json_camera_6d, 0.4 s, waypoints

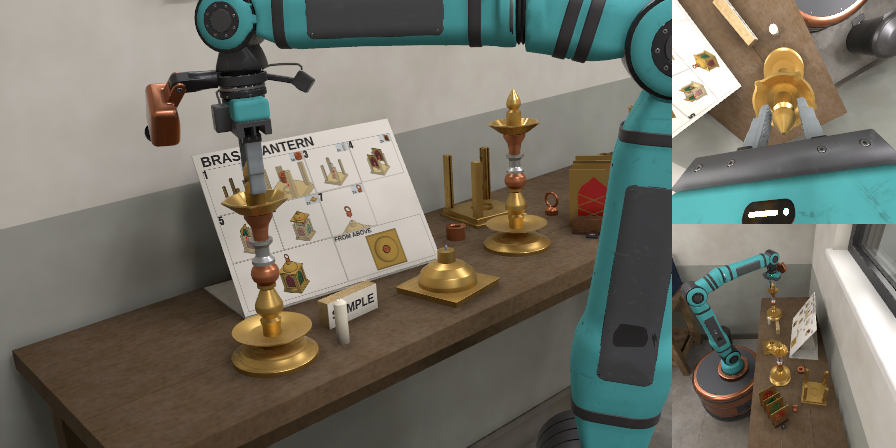R -115 -60 1080, 9 95 29, 28 25 -93, 37. Camera 516, -9 -95 -29
{"arm": {"position": [-0.115, -0.060, 1.080], "rotation": [0.956, -0.165, 0.243, 0.279, 0.253, -0.926], "gripper": 0.037}}

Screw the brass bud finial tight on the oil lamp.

{"arm": {"position": [-0.115, -0.059, 1.080], "rotation": [0.304, -0.301, 0.904, 0.948, -0.001, -0.319], "gripper": 0.037}}
